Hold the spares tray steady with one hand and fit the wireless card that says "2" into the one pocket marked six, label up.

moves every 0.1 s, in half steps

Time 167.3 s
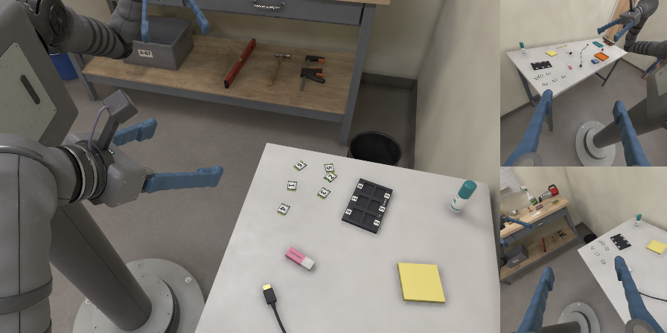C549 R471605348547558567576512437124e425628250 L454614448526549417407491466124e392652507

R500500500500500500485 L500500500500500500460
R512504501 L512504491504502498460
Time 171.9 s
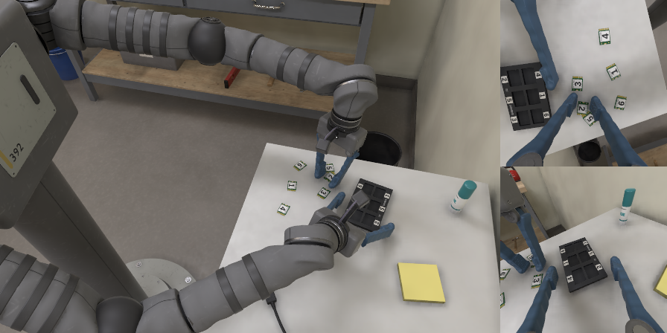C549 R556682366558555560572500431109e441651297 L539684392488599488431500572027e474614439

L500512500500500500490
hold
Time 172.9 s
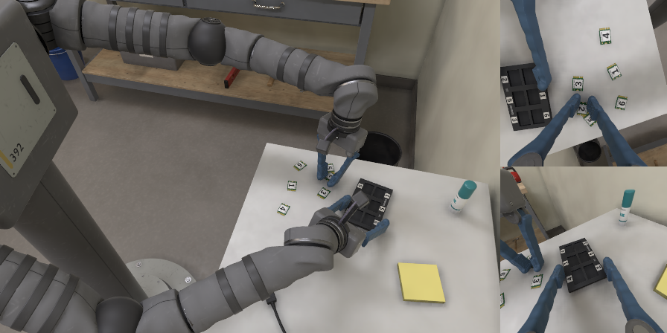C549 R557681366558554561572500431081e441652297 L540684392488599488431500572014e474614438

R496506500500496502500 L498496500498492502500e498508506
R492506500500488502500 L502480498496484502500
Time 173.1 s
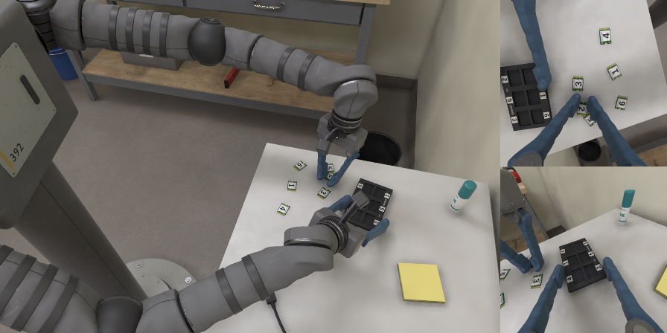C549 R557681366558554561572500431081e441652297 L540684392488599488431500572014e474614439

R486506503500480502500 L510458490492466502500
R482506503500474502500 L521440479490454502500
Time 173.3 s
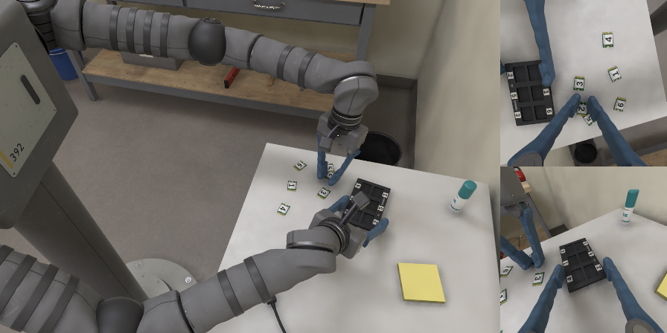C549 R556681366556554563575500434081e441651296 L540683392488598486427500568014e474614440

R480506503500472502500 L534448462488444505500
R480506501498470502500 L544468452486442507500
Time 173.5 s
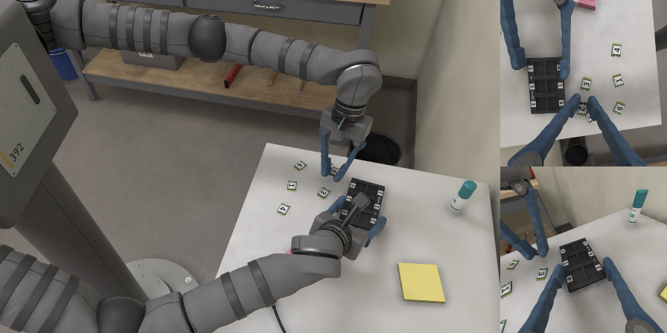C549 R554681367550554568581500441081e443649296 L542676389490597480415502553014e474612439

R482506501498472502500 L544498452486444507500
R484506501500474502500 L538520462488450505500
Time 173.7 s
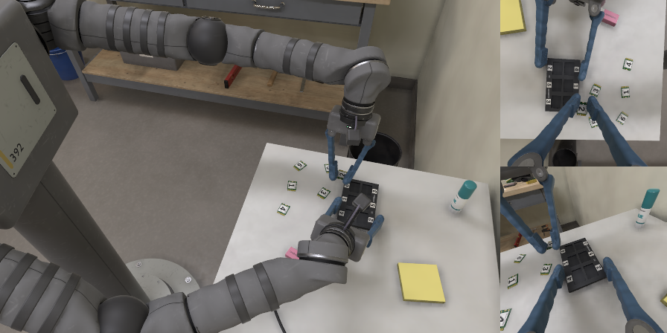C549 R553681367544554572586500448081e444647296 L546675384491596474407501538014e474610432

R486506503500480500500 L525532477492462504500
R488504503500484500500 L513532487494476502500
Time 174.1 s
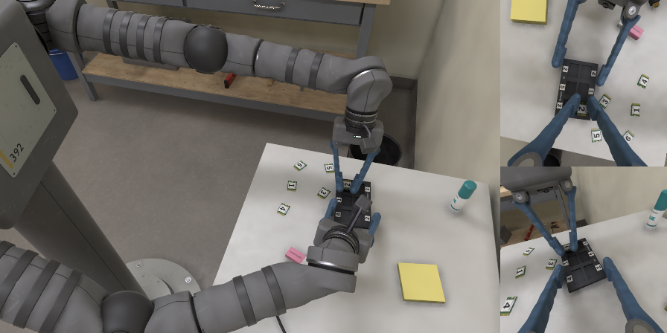C549 R551681367536554576590500457081e446644297 L549680381494595469402500521014e474611427

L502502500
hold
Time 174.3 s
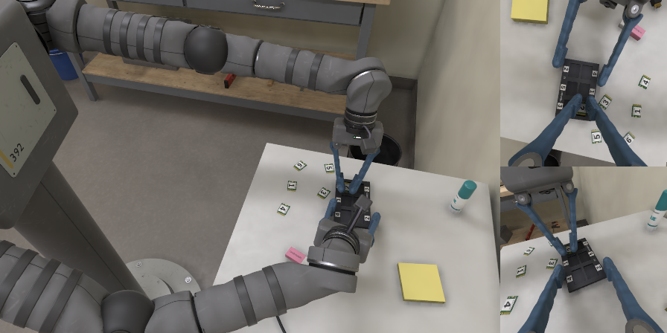C549 R551681367536554576590500457080e446644297 L549680381494595468402500520008e474611426

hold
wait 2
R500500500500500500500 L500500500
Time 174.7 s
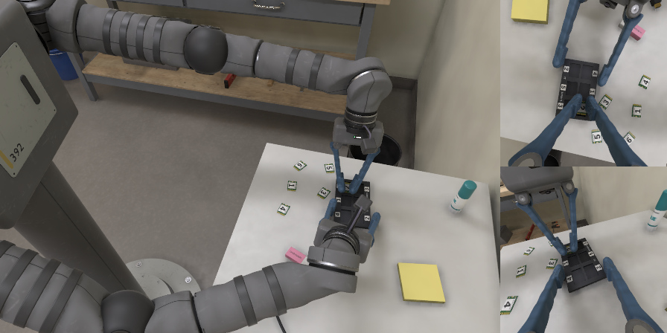C549 R551681367536554576590500457080e446644297 L549680381494595468402500520008e474611426

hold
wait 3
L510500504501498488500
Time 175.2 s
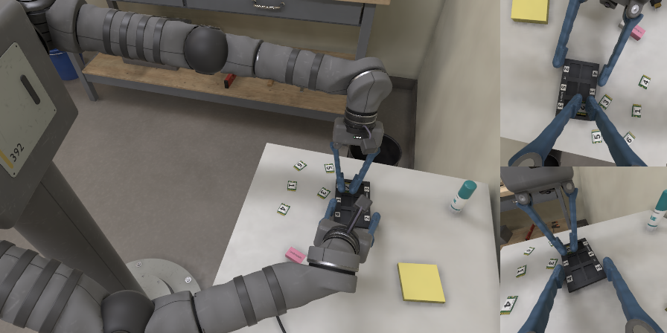C549 R551681367536554576590500457080e446644296 L549680381494595468402500520008e474611426

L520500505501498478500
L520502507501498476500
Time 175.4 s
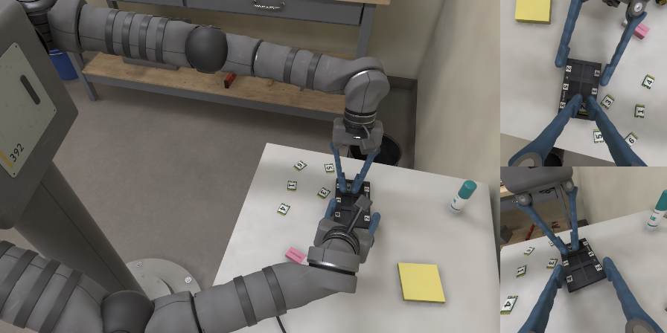C549 R551681367536554576590500457080e446644296 L551680382499595469402505520008e474614432

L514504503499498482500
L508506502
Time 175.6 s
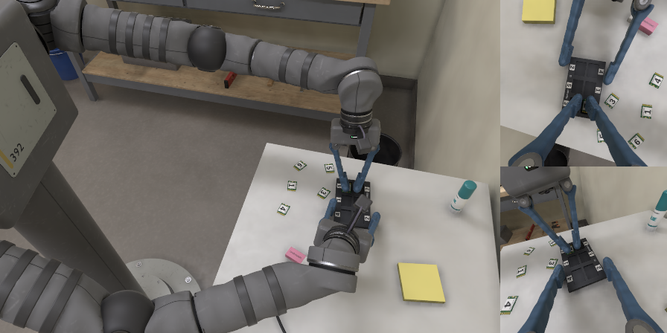C549 R551681367536554576591500458080e446644296 L552680382505595469403511519008e473617437

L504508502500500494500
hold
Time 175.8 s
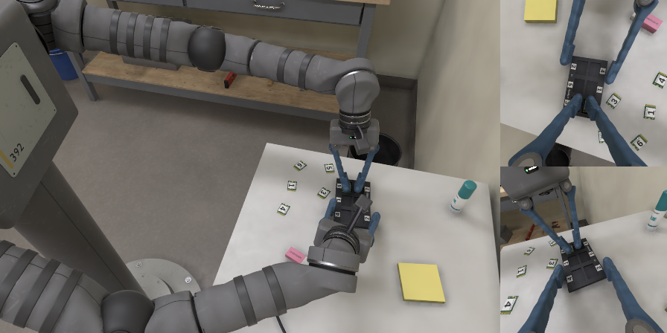C549 R551681367536554576591500458080e446644296 L553681382507595469403513519008e473618438

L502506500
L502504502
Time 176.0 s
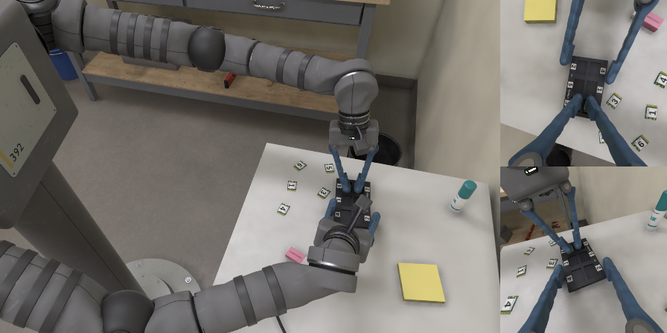C549 R551681367536554576591500458080e446644296 L553681382508595469403514519008e473619439

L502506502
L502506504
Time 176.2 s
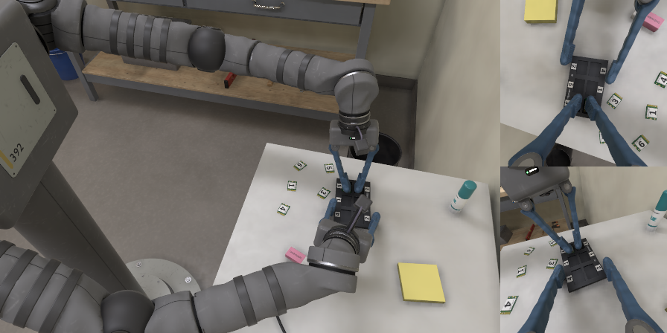C549 R551681367536554576591500458080e446644296 L553681382508595469403514519008e473619439

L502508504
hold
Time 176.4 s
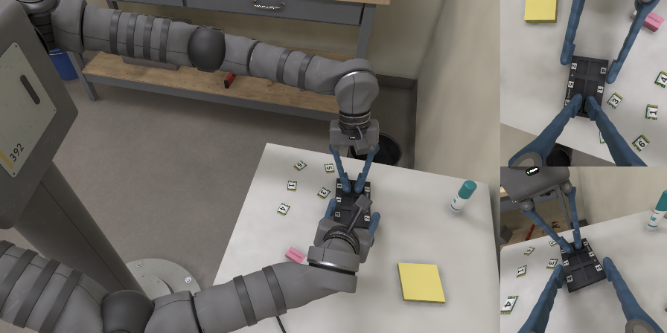C549 R551681367536554576591500458080e446644297 L553681382508595469403514519008e473619439

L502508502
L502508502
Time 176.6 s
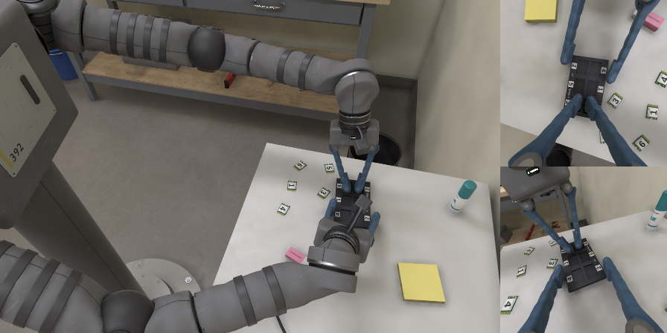C549 R551681367536554576591500458080e446644297 L553681382508595469403514519008e473619438

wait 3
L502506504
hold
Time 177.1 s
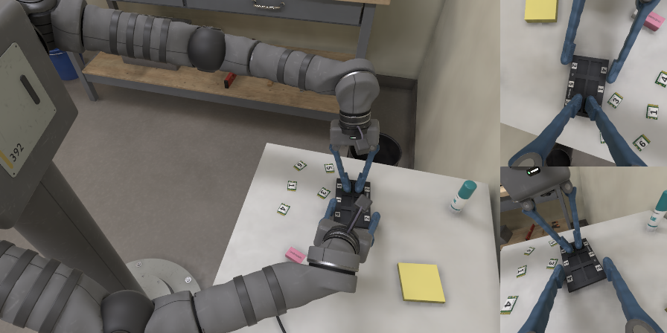C549 R551681367536554576591500458080e446644297 L553681383508595469403514519008e473618438

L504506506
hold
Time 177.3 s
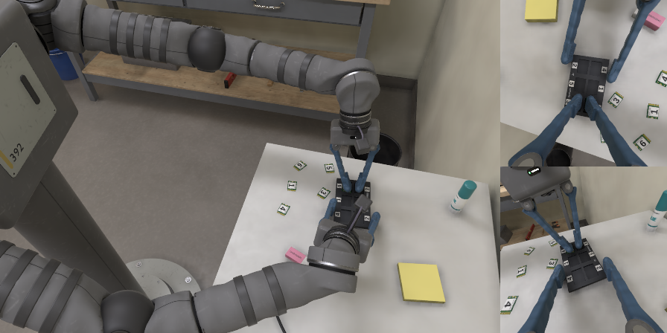C549 R551681367536554576591500458080e446644296 L554681383508595469403514519008e473618438

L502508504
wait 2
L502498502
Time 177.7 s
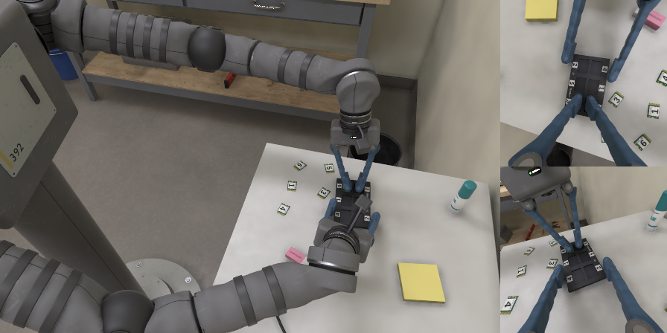C549 R551681367536554576591500458080e446644296 L554681383508595469403514519008e473618438

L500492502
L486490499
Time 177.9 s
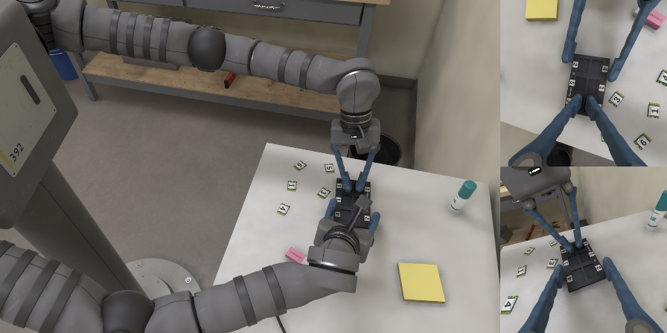C549 R551681367536554576591500458080e446644296 L554681383508595469403514519008e473618438

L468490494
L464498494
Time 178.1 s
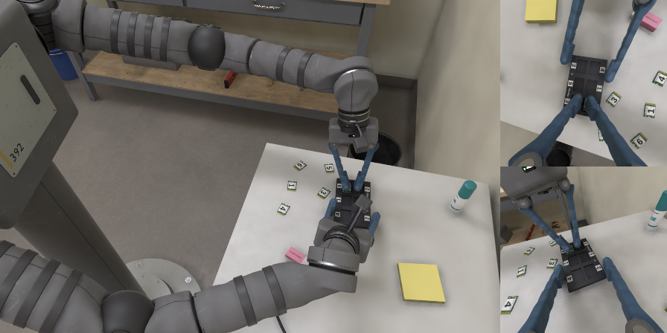C549 R551681367536554576591500458080e446644296 L552680383508595469403514519008e472619441

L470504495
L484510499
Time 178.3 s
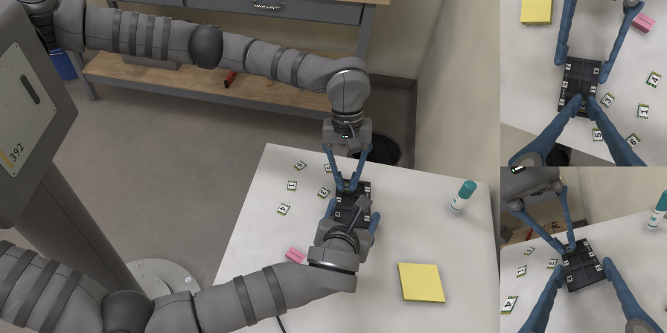C549 R551681367536554576591500458080e446644296 L549680382508595469403514519008e471621445

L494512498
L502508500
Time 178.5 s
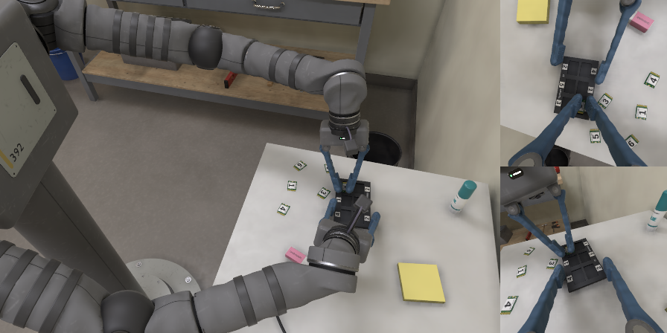C549 R551681367536554576591500458080e446644296 L548681382508595469403514519008e471622446

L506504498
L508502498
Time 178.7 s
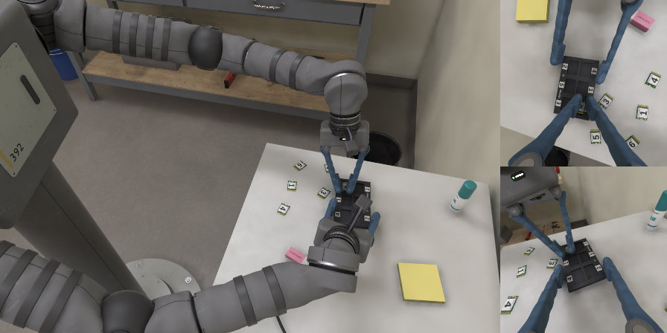C549 R551681367536554576591500457080e446644296 L548681382508595469403514519008e471622445

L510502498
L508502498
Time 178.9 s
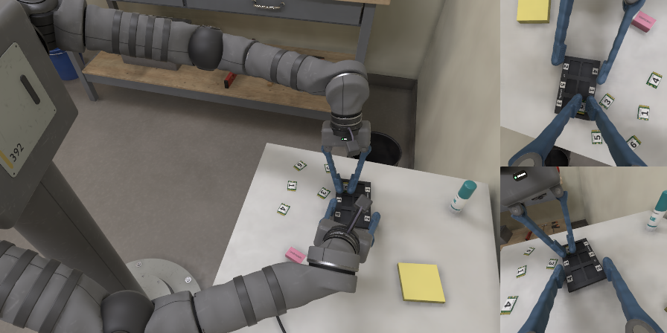C549 R551681367536554576590500457079e446644296 L549681382507595469403514519008e471621444

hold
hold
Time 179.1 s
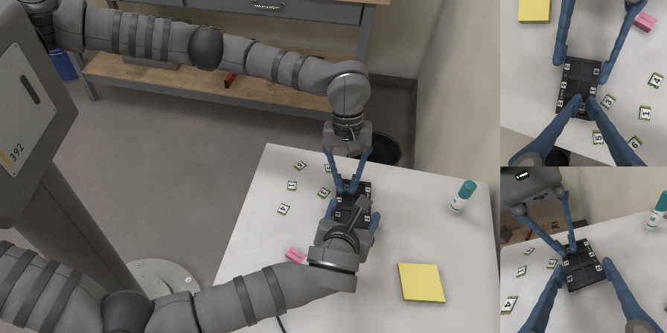C549 R551681367536554576590500457079e446644296 L549681382507595469403514519008e472621443

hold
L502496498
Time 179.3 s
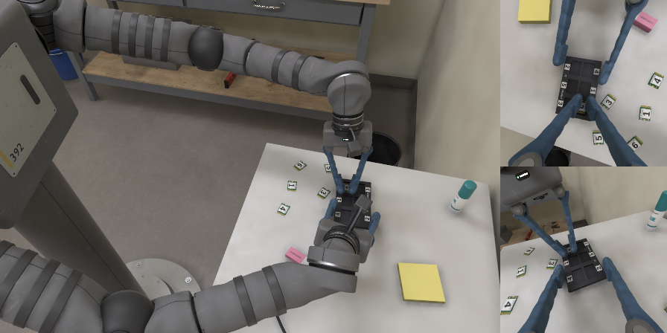C549 R551681367536554576590500457079e446644296 L549681382508595469403514519008e472621443

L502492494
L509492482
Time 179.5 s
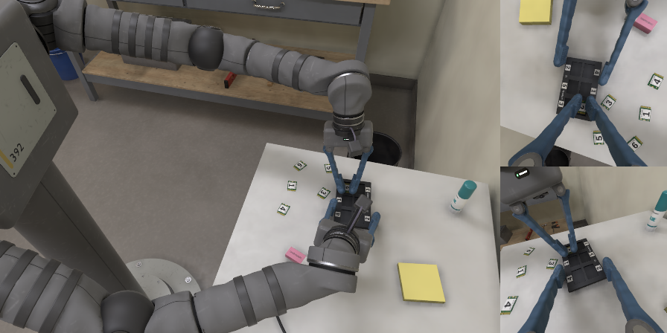C549 R551681367536554576590500457079e446644296 L550681381508595469403514519008e472621443

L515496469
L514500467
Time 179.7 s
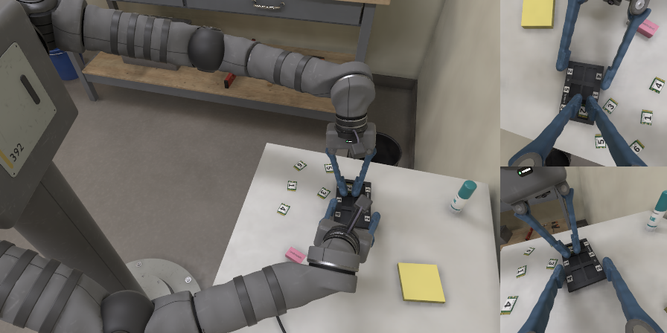C549 R551681367536554576590500457079e446644296 L551681378507595469403514519008e472620440

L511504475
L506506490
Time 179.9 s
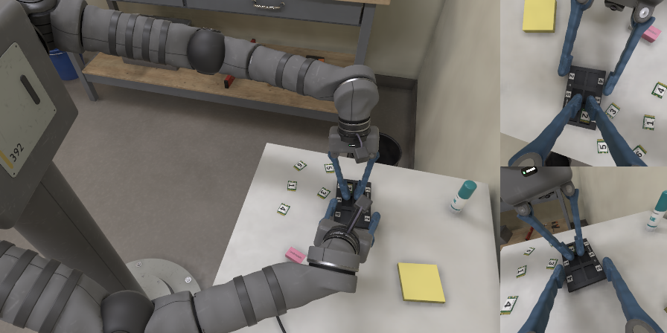C549 R551681367536554576590500457079e446644296 L552681377507595469403514519008e473618436

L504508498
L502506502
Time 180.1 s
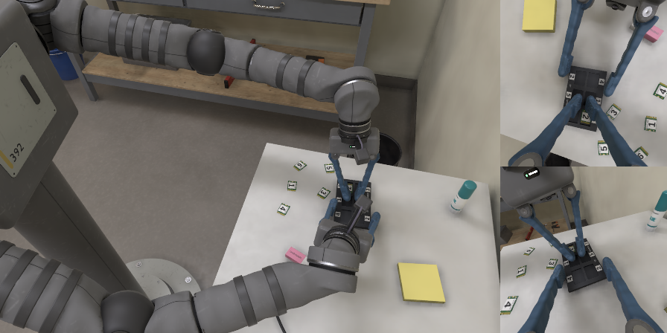C549 R551681367536554576590500457079e446644296 L552681376507595469403514519008e473618435

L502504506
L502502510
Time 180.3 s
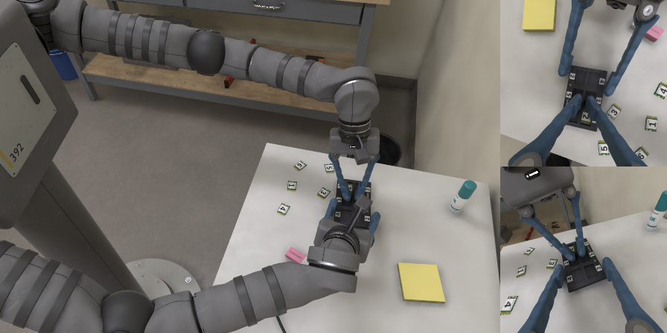C549 R551681367536554576590500457079e446644296 L552681377508595469403514519008e473618435

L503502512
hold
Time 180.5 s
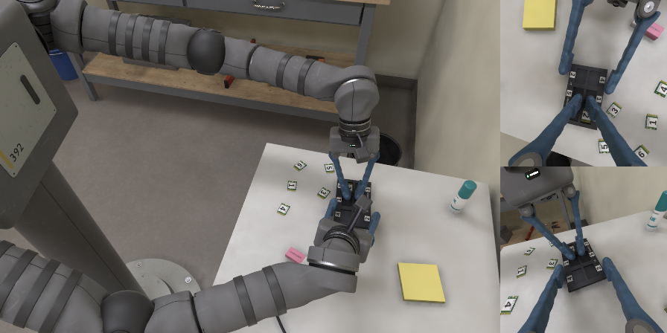C549 R551681367536554576590500457079e446644296 L552681378508595469403514519008e473618435

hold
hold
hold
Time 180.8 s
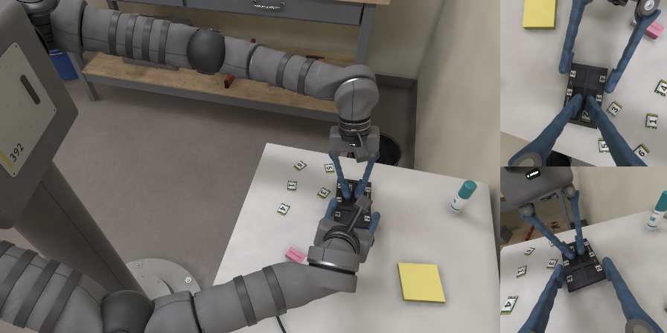C549 R551681367536554576590500457079e446644296 L552681378508595469403514519008e473618436

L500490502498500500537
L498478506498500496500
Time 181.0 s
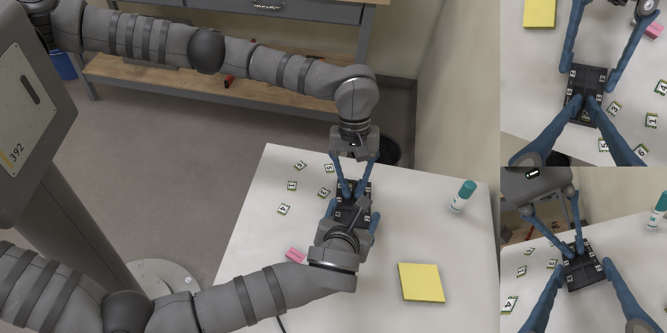C549 R551681367536554576590500457079e446644296 L552681378508595469403514519008e473618436

L497462514493500486500
L491454524491500474500e477542605
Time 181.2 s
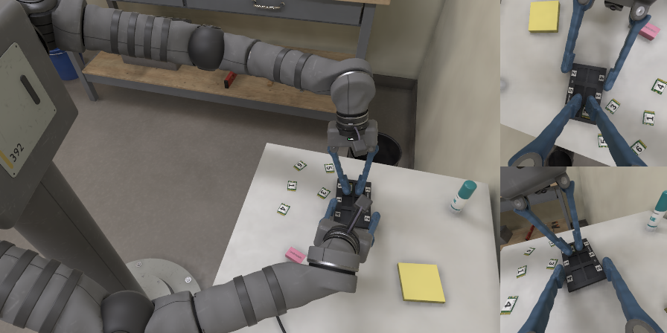C549 R551681367536554576590500457079e446644296 L552677379512594467404519519017e472619441

L488452535488500469500
L482452539486500465500
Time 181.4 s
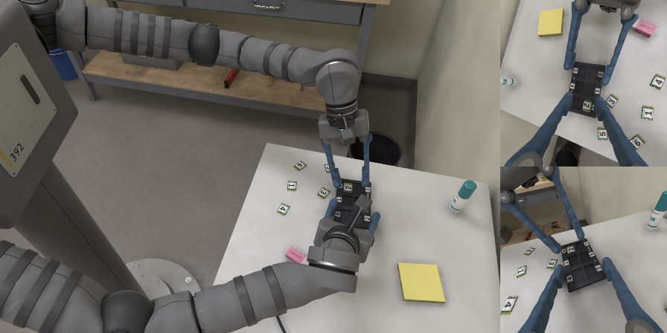C549 R551681367536554576590500457079e446644296 L551673383521591464406529518045e470624451

L482454541486500465500
L480458543486500465500
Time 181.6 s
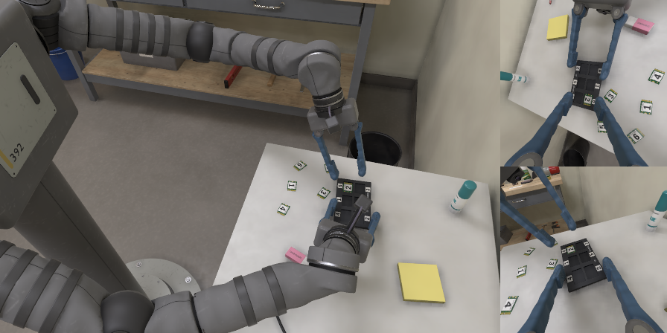C549 R551681367536554576590500457079e446644296 L549669386531586461410540516045e466628461

L482460541488502467500
L486464537491502470500
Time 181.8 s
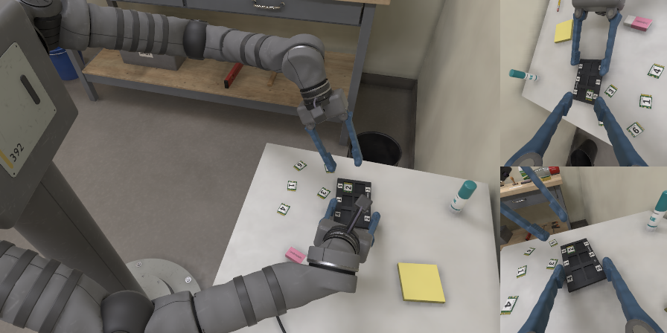C549 R551681367536554576590500457079e446644296 L548667389538583458413547515045e461631470

L489470527493500476500
L491478518493500482500
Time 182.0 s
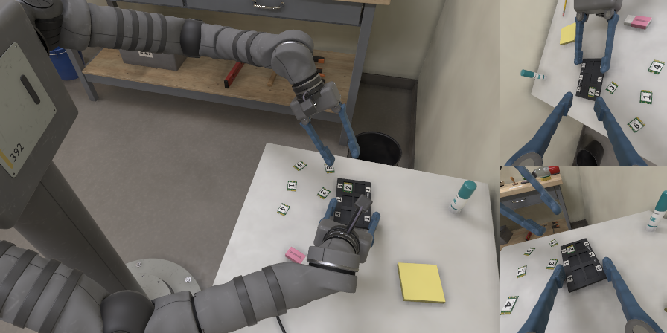C549 R551681367536554576590500457079e446644296 L547664392544578456417555514045e458633475

L494488510
hold
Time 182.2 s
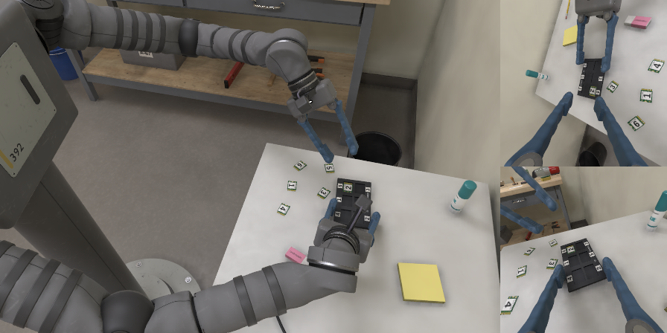C549 R551681367536554576590500457079e446644296 L546662393548576455420558513045e456634477

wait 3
R500504500500500500526
hold
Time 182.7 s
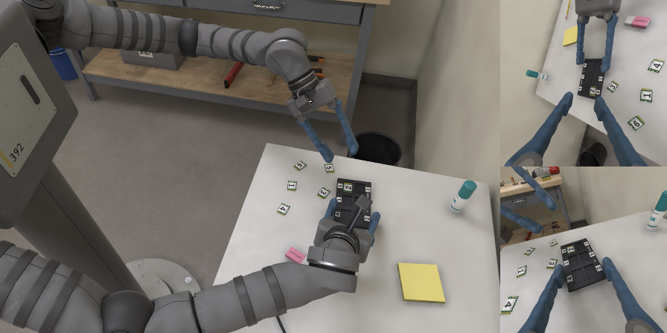C549 R551681367536554576590500457079e446644296 L546662393547575455420558513045e456634478

hold
hold
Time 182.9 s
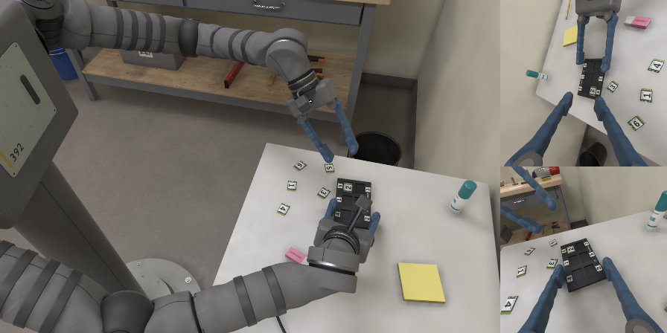C549 R551681367536554576590500457086e446644296 L546662393547575455420558513045e456634478

hold
hold
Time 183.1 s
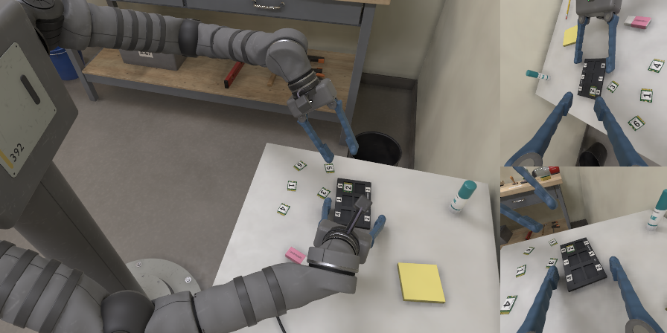C549 R551682367536554576590500457105e446644296 L546662393547576455420558513045e456634478

R500494498
R496474490
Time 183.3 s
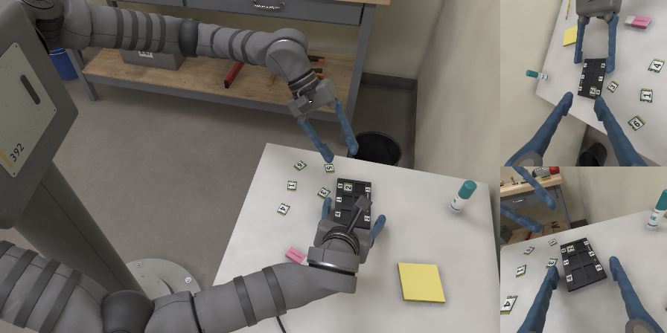C549 R551681367536554576590500457105e446644296 L546662393547576455420558513045e456634478

R489448477
R482428459
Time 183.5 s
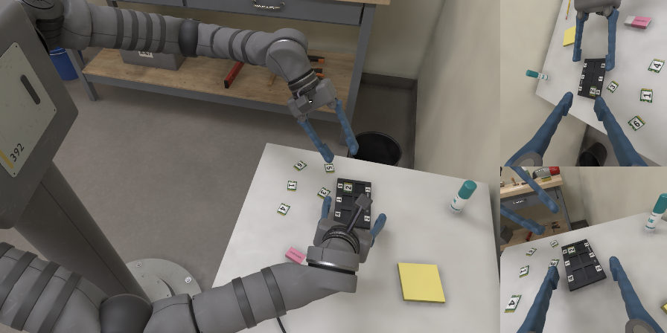C549 R550678365536554576590500457105e446644294 L546662393547575455420558513045e456634478

R475420447
R476430449
